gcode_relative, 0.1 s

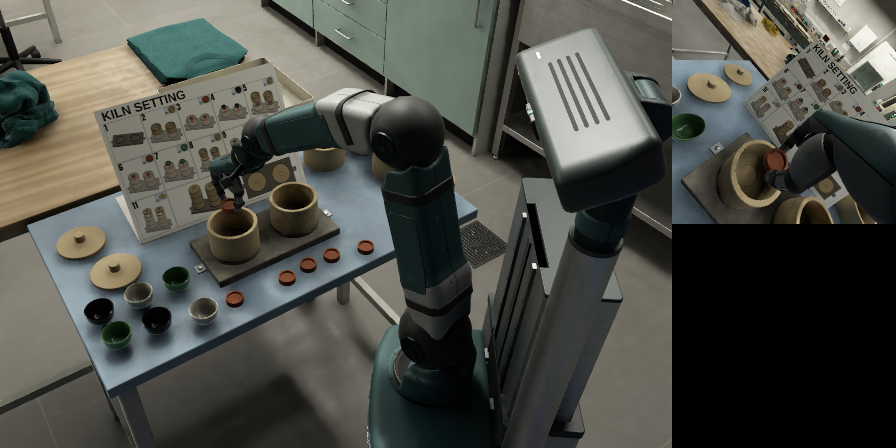R 463 -331 150, 0 0 -100, 75 -66 -1, 18, tips 15 24 125, 15 70 126, 6 45 65. Base. Camera 156 680 1006, 7 -75 -66, -100 -9 0

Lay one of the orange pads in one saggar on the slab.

G91 G1 X0.8 Y-1.1 Z-7.5 A0.0 B0.0 C0.0 S2.9
